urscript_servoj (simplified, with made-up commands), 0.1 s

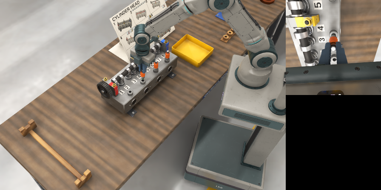R joints -17 35 1 96 0 50 126, 571 161 215, -1 0 -100, -95 32 1, 11. Torso joints 594. Base. Camera 246 1096 1312, 20 -57 -80, -94 -33 0
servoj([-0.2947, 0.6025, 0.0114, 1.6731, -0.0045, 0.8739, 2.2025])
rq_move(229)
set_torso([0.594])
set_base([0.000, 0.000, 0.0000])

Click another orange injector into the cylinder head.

servoj([-0.3053, 0.6058, 0.0055, 1.6743, -0.0119, 0.8693, 2.2130])
rq_move(239)
set_base([0.000, 0.000, 0.0004])
